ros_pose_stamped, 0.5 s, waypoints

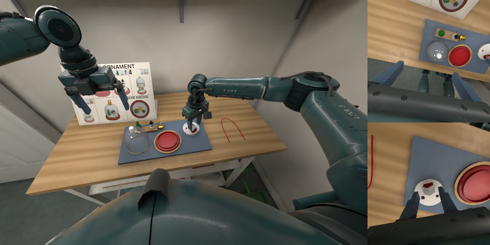R 487 -131 75, 1 0 -100, -47 88 -1, 44. L 451 178 252, 0 0 -100, 0 -100 0, 110. Base. Camera 108 -14 509, 67 -12 -73, -17 -99 0
right_pose: {position: {x: 0.4867, y: -0.1307, z: 0.0746}, orientation: {x: -0.242, y: 0.970, z: -0.002, w: 0.004}}
right_gripper: {position: 0.0435}
left_pose: {position: {x: 0.4509, y: 0.1783, z: 0.2521}, orientation: {x: 1.000, y: 0.000, z: 0.000, w: 0.000}}
left_gripper: {position: 0.1100}
base: {forward: 0.0000, left: 0.0000, turn_left: 0.000}

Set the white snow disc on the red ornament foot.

right_pose: {position: {x: 0.4859, y: -0.1297, z: 0.0407}, orientation: {x: -0.242, y: 0.970, z: -0.002, w: 0.004}}
left_pose: {position: {x: 0.4510, y: 0.1783, z: 0.2521}, orientation: {x: 1.000, y: 0.000, z: 0.000, w: 0.000}}
base: {forward: -0.0003, left: -0.0001, turn_left: 0.000}
